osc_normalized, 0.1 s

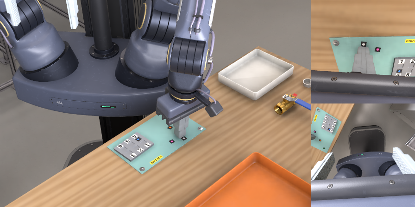R 376 24 307, 0 0 -100, 0 -100 0, 110. L 349 283 15, -10 -10 -99, 72 -69 0, 0. Camera 1213 422 811, -76 -17 -63, -18 98 -5

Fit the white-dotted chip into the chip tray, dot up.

[0.000, 0.000, 0.000, 0.000, 0.000, 0.000, -1.00, 0.012, 0.012, 0.000, -0.002, 0.002, 0.060, 1.00]
